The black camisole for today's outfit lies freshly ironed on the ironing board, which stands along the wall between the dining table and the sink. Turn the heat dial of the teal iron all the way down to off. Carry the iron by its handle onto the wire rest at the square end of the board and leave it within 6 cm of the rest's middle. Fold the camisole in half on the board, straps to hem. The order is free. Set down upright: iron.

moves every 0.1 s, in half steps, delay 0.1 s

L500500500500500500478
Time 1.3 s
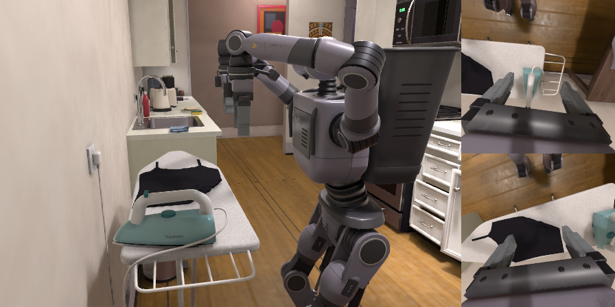C514 R499541574500600500508500400094e526499640 L508539482499600500509500400094e572499451

L480512500499500504500
L449528498498500508500
L421544496499500514500
L405552495498500520500
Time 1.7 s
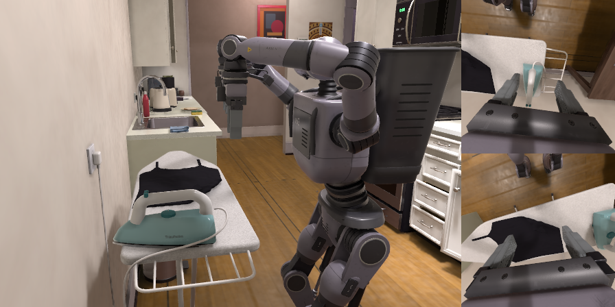C514 R499541574500600500508500400094e526499640 L499545482494600500509500400072e567500452

L399554493497498524500
L399554495497498526500
L399558495496500528500e451536500
L401560496497500526500e449542500
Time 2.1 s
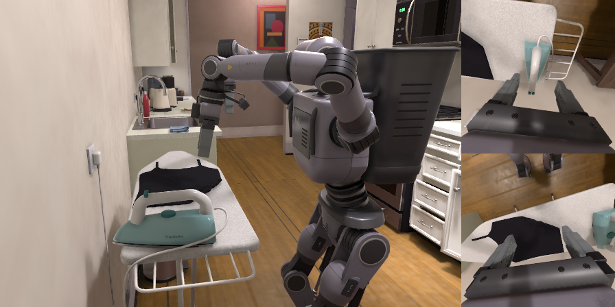C514 R499541574500600500508500400094e526499640 L477556481477597497509500400072e557504454

L403564494497498524500
L409564495498500520500
L425566497499500514500
L444564496
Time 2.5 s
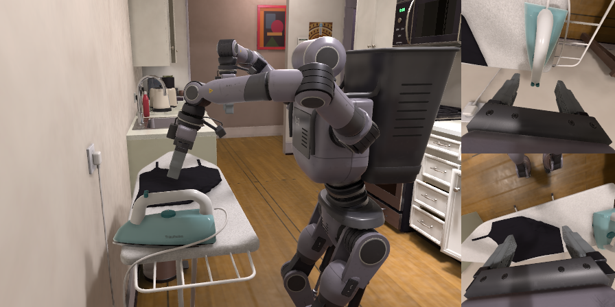C514 R499541574500600500508500400094e526499640 L459570481464593496510500401072e546512458

L466546497
L486522499500500502500
hold
hold
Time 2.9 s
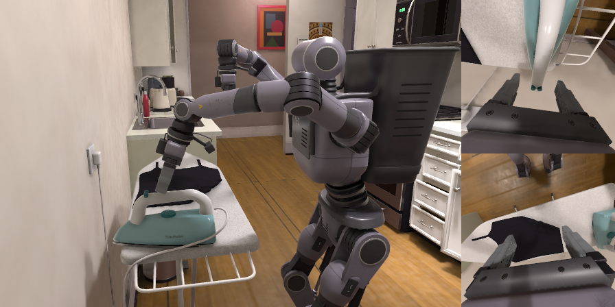C514 R499541574500600500508500400094e526499640 L454576480463593496510500401072e542515459

L500502500
L496518499500498500500
L495536497
L493548496500496500500
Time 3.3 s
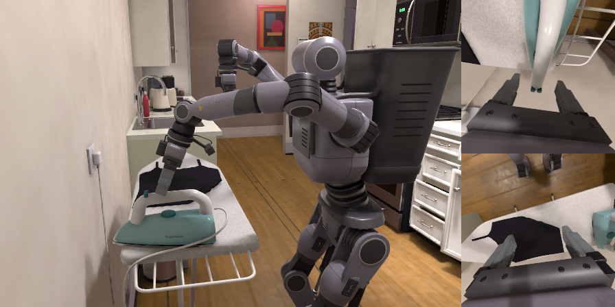C514 R499541574500600500508500400094e526499640 L453580480463593496511500401072e541516459

L492552498500496500460
L494546499500498500460
L496536499500500500460
L498520500500500500460
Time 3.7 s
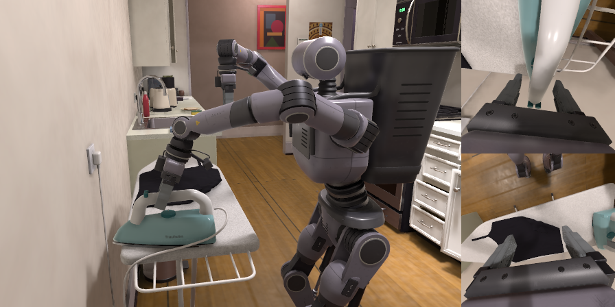C514 R499541574500600500508500400094e526499640 L452590480463593495513500401034e539520460

L500508500500500500466
hold
hold
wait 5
L503484496
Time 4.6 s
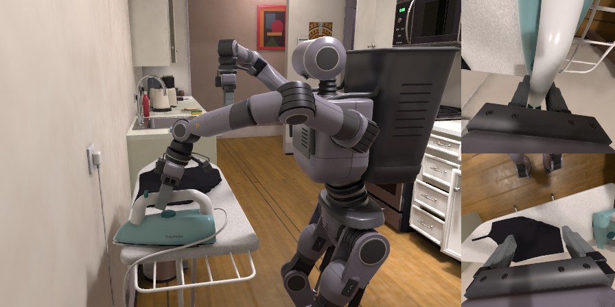C514 R499541574500600500508500400094e526499640 L452590480463593495513500401033e538520460

L508462491
L524444472
L543442458500498502500
L561456441500496500500
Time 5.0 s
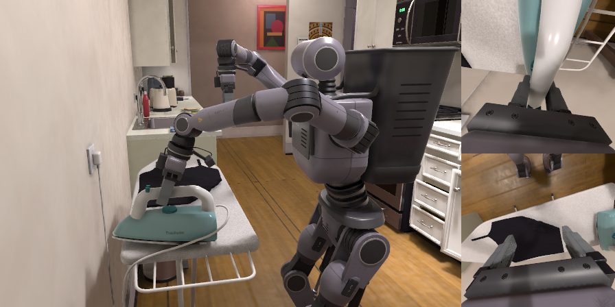C514 R499541574501600500508500400094e526499640 L457583474463593495513500401033e545517455

L564474436500496500500
L567486434500496498500
L566494436500496498500
L564502436500496500500
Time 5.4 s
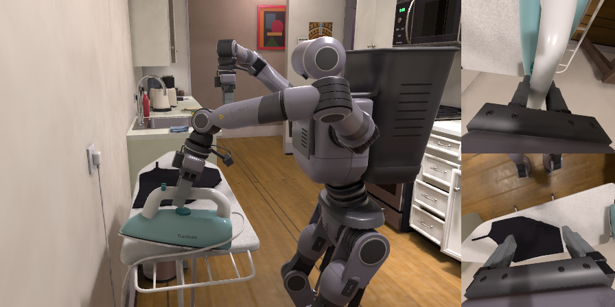C514 R498541574501600500508500400094e526499640 L470581460463593494515500401033e559517444

L559516443500496500500
L543534460
L525544479500498498500
L511540494
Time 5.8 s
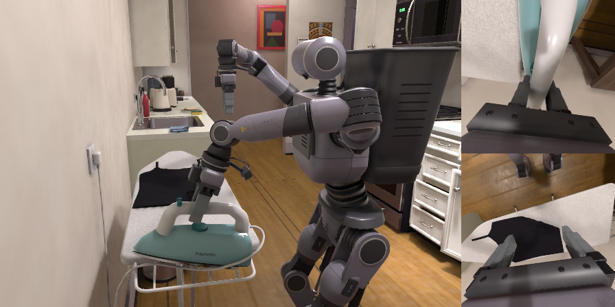C514 R499541574501600500508500400094e526499640 L479589450463593494517500402033e568523438

L504528499
L506520501
L506526499498498498538
L507522497
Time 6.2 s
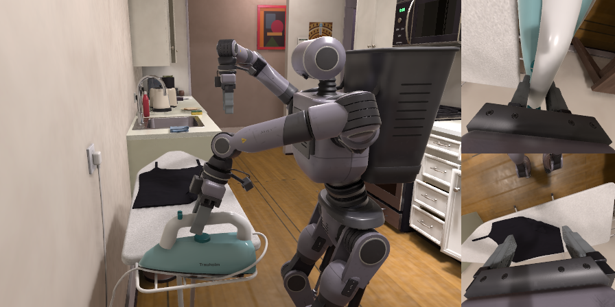C514 R499541574500600500508500400094e526499640 L478593450462592493518500402033e567524438

hold
L505512497
hold
hold
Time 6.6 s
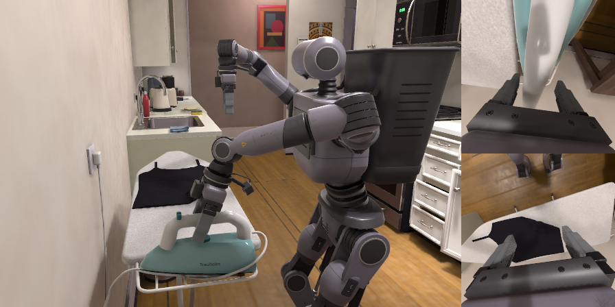C514 R499541574500600500508500400094e526499640 L479596450463593493518500402071e567524438

hold
hold
hold
hold
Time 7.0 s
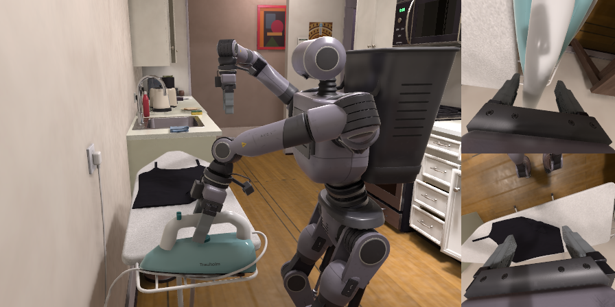C514 R499541574500600500508500400094e526499640 L479596450463593493518500402071e567524438

hold
hold
hold
hold
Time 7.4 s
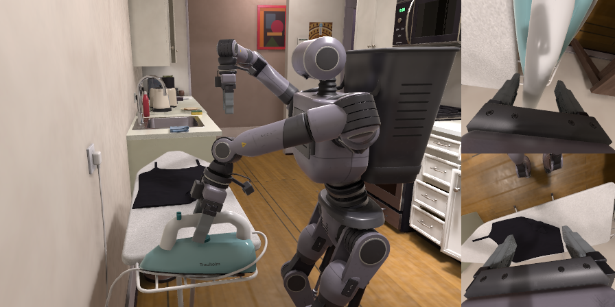C514 R499541574500600500508500400094e526499640 L479596450463593493518500402071e567524438

hold
hold
hold
L504506503501508486500
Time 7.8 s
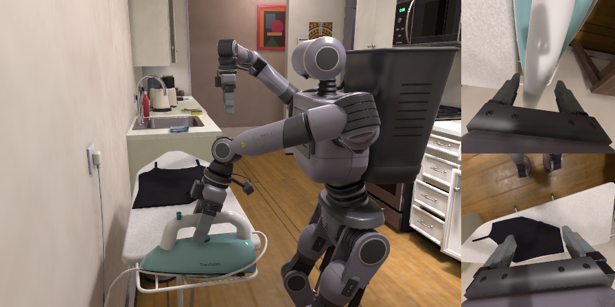C514 R499541574500600500508500400094e526499640 L479596450463593493518500402071e567524438

L505514505500516471500
L505518507499520467500
L505516507499520467500
L507514506499520467500
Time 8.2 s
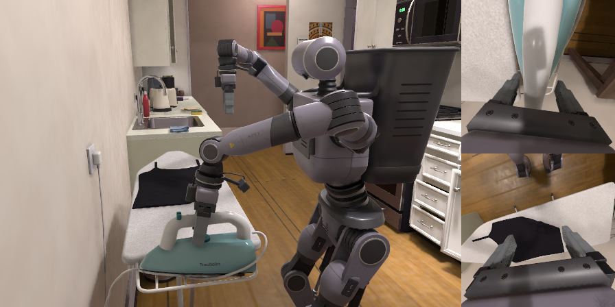C514 R499541574500600500508500400094e526499640 L480599451484599496505496400071e557523443

L505514505498518469500
L504508503498510479500
hold
L500500500
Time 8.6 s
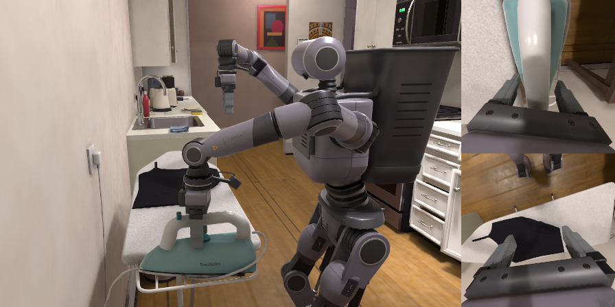C514 R499541574500600500508500400094e526499640 L481601452499600496496496400071e550524447

L500500500500500500461
hold
L500500500
hold
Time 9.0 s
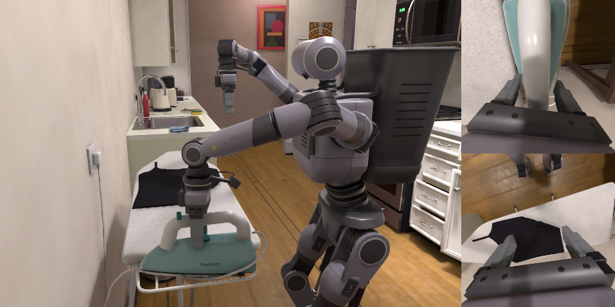C514 R499541574500600500508500400094e526499640 L481601452499600496496496400040e550524447

hold
hold
hold
hold
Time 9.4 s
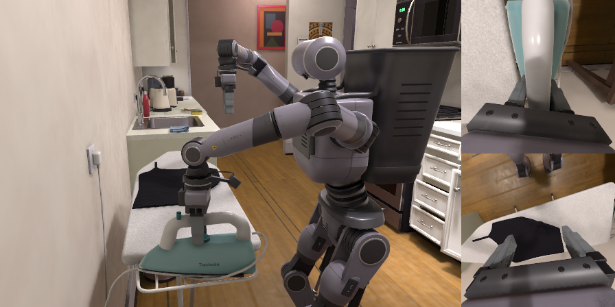C514 R499541574500600500508500400094e526499640 L481601452499600497496497400040e550524447

hold
hold
hold
L501502496497454504500
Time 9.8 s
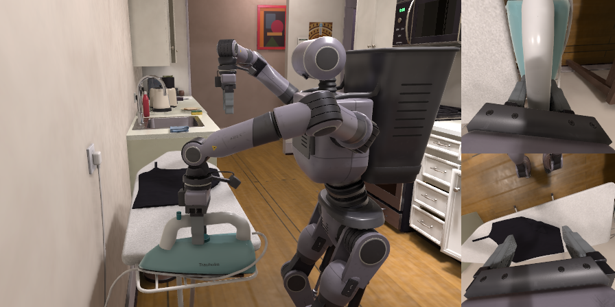C514 R499541574500600500508500400094e526499640 L481601452499600497496497400040e550524447

L501502496497416504510
L500502498498434502500
hold
hold
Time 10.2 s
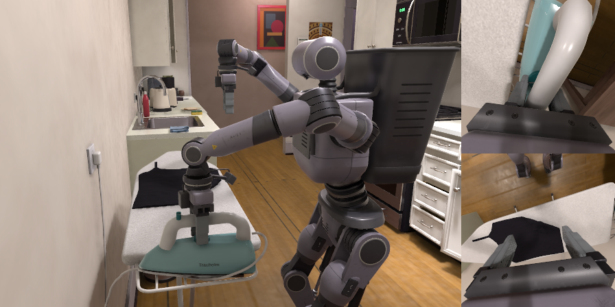C514 R499541574500600500508500400094e526499640 L481601452499600495536496407048e549523448

L500502500500500500500
hold
L500500500500508500500
L500500500500546498500
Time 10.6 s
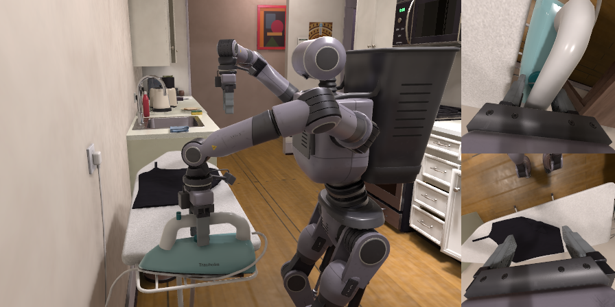C514 R499541574500600500508500400094e526499640 L481601452499600495534496406050e549523448

L500500500501580496500
L500500500500562498500
L502500500500526500500
L502500500
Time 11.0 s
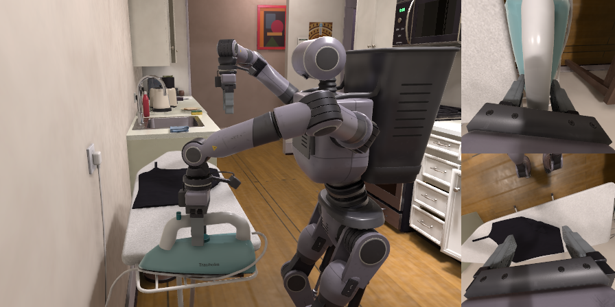C514 R499541574500600500508500400094e526499640 L481601452498600496495496400050e550524447

L500500500498500500482
hold
hold
hold
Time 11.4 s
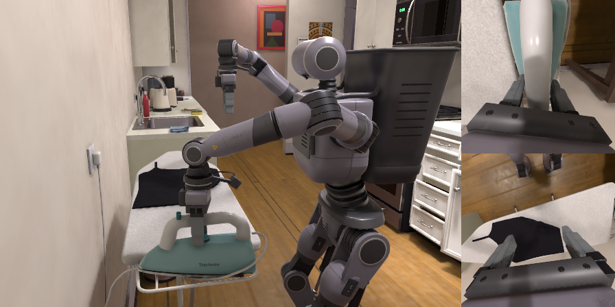C514 R499541574500600500508500400094e526499640 L481601452499600495495495400050e550524447

hold
hold
hold
hold
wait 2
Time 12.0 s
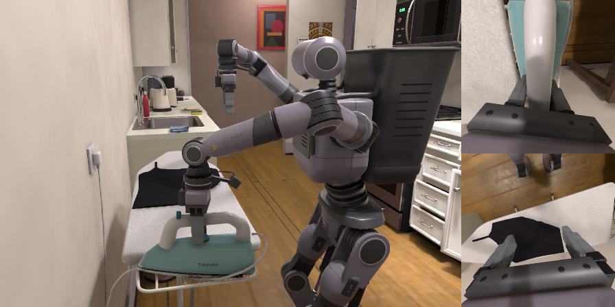C514 R499541574500600500508500400094e526499640 L481601452498600496496496400040e550524447

L503502496498492500500
L503502496500454502500
L503502496499420504510
L502502498500438502500
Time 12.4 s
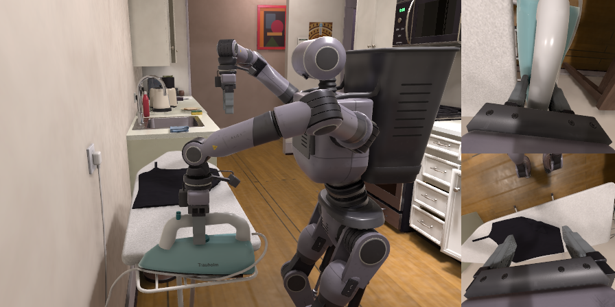C514 R499541574500600500508500400094e526499640 L481601452498600496525497403040e550523447

L502502500498474500500
L502502500
L500500500500506500500
L498500500500546498500
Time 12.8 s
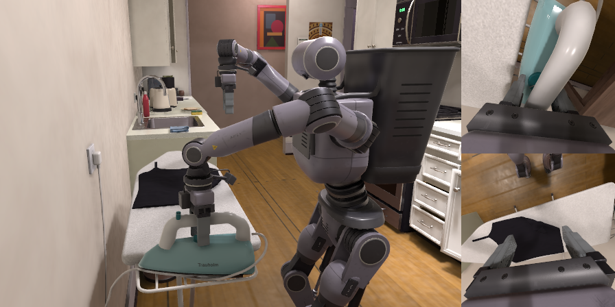C514 R499541574500600500508500400094e526499640 L481601452499600495535496406050e550523448

L498500500501582496500
L500500500501564496500
hold
hold
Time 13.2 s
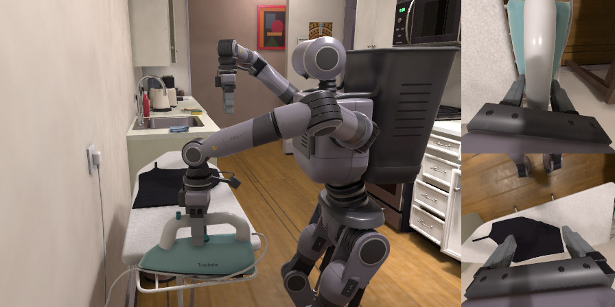C514 R499541574500600500508500400094e526499640 L481601452499600496495496400050e550524447

L500500500500500500482
hold
hold
hold
hold
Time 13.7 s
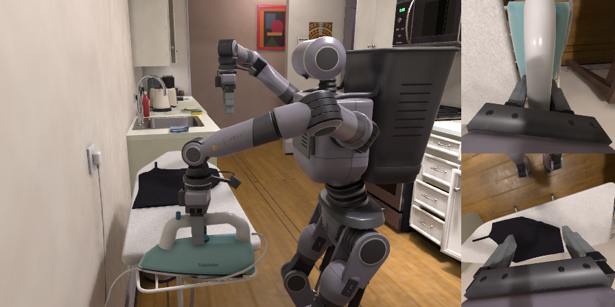C514 R499541574500600500508500400094e526499640 L481601452499600496495496400040e550524447

hold
L500502498498492502500
L500502498498454502500
L500502498499420504510
L500502498500438502500
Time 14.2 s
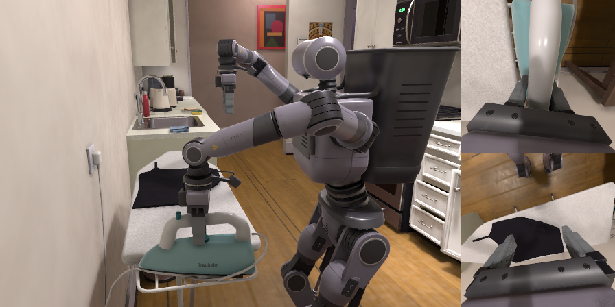C514 R499541574500600500508500400094e526499640 L481601452499600496517496402040e550523447

L500502500500474502500
hold
L500498500500508500500
L500500500498548498500
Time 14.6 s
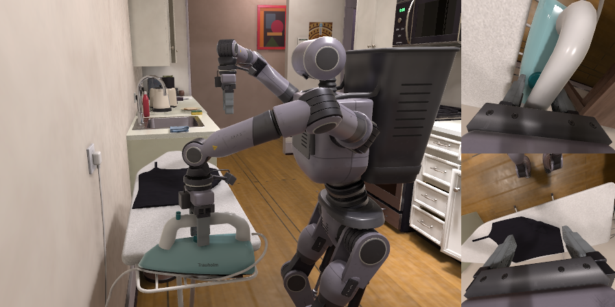C514 R499541574500600500508500400094e526499640 L481601452498600496536497407050e550523448

L500500500499580496500
L500500500499562496500
hold
L500500500500504500500
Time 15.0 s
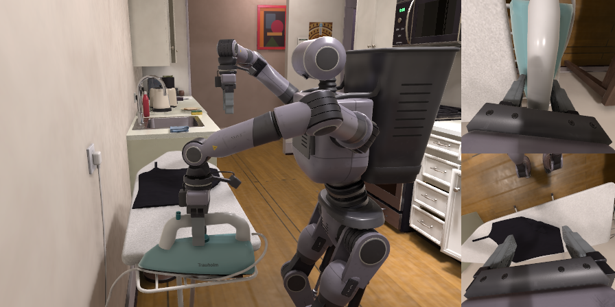C514 R499541574500600500508500400094e526499640 L481601452499600495496495400050e550524447

L500500500500500500483
hold
L500500500500500500500
hold
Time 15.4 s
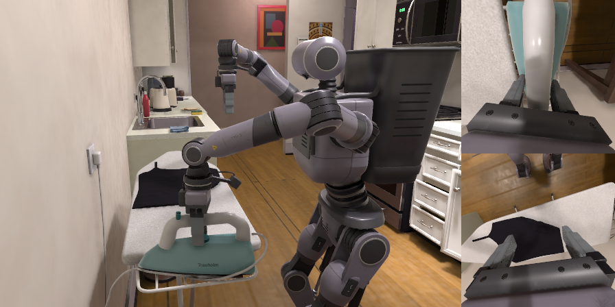C514 R499541574500600500508500400094e526499640 L481601452499600495495495400040e550524447

hold
hold
L500502498500492500500
L500502498500454502500
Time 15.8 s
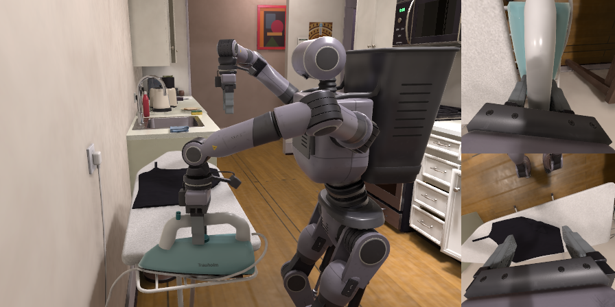C514 R499541574500600500508500400094e526499640 L481601452499600496498496400040e550524447

L500502498499420504500
L500502498499436504500
L500502500
hold
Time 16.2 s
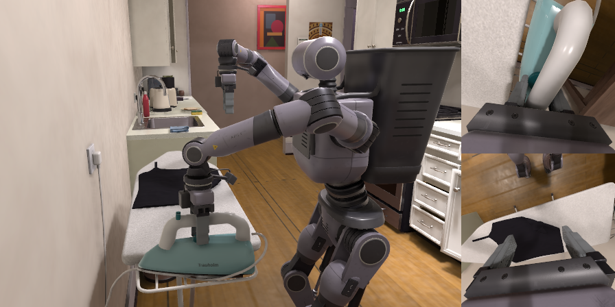C514 R499541574500600500508500400094e526499640 L481601452498600496535497407040e550523448

hold
hold
hold
hold
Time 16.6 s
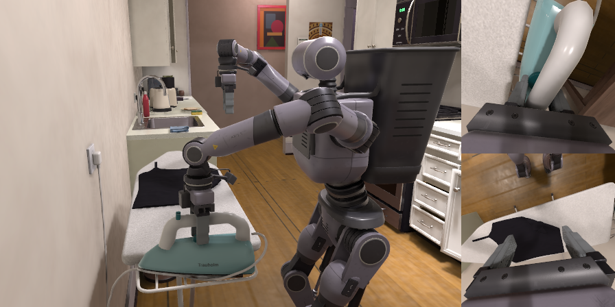C514 R499541574500600500508500400094e526499640 L481601452498600496535497407040e550523448

hold
hold
hold
hold
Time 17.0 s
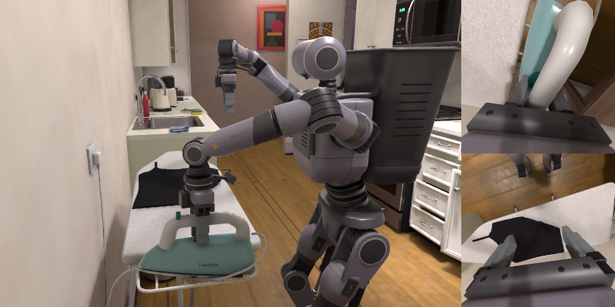C514 R499541574500600500508500400094e526499640 L481601452498600496535497407040e550523448

hold
R484526499500504500470 L500502500498498500532
R467556499500510500500
R455576499500514500500 L500498500500498498500
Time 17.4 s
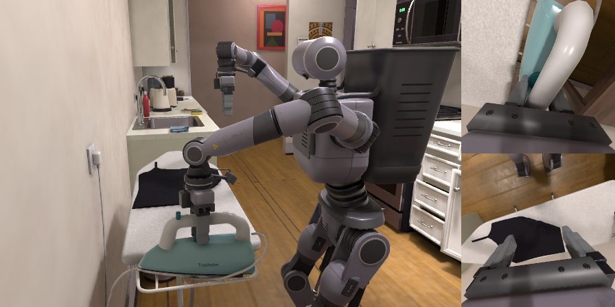C514 R496547574500600500505500400093e524501639 L481601452498600495536496407040e550523448

R449582498500518500500 L500490500
R449586498500520500500e475534491 L500464500500504500500
R449586498500522502500e478532489 L500438502502512500500
R451586500500522502500e476536487 L500424502504516499500
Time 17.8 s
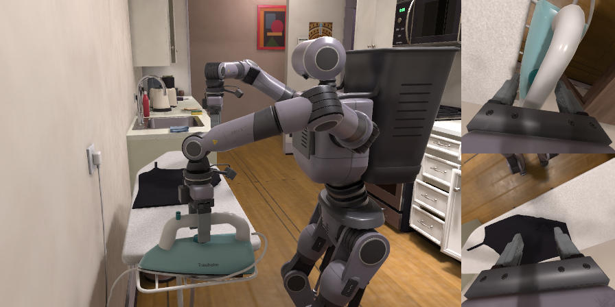C514 R485565574500600500490500400064e519509638 L481594452498600496532497405072e551520448

R451588498500522500500e477540485 L500420502505518497500
R453588498500522500500 L509422504505520497500
R455588499500522502500 L523426509504518499500
R457590499500520502500 L543444517502512498500
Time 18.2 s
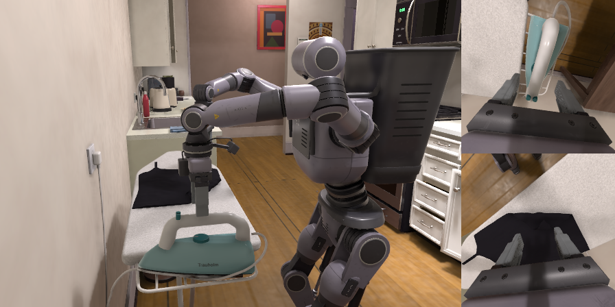C514 R475584574500600500474500403064e513518634 L483577453499600500519500402072e556515447

R462592498500518500500 L559460522500506498500
R467594499500514500500 L567476524e559498471
R476590499500508502500 L565482524
R486580499 L555488522
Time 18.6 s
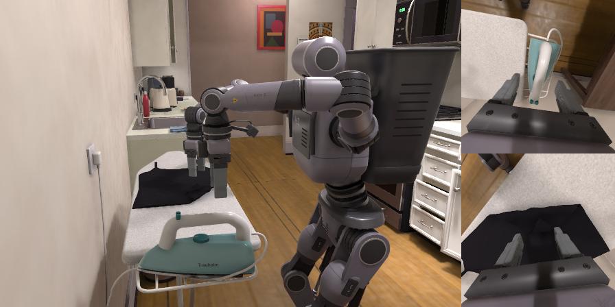C514 R468604574500600501464501407064e509530630 L497570458500600500516500401072e567514442

R494566499 L541490517
R498538500 L523496509
hold
R498500500
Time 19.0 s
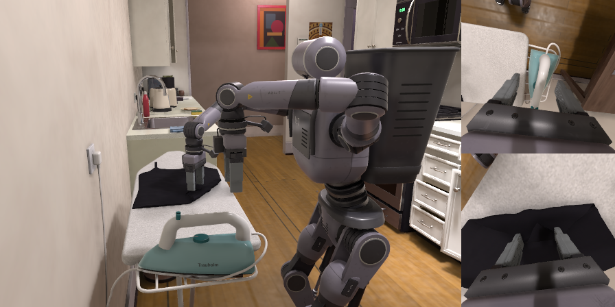C514 R467613574500600500464500407064e508535629 L502569460500600500517500401072e572515440

hold
R500500500
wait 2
R500504500
R500508500
R500512500
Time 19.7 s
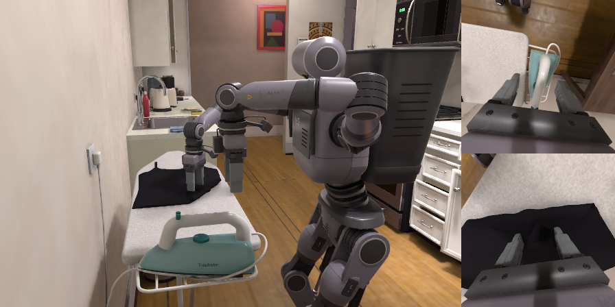C514 R467614574500600500464500407064e508535629 L502569460500600500517500401072e572515440

R500512500
R500514500
R500512500
R500512500e501500496
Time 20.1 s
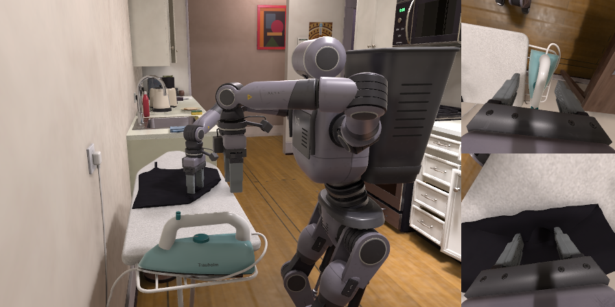C514 R467616574500600500464500407064e508537628 L502569460500600500517500401072e572515440

R500500500
hold
hold
hold
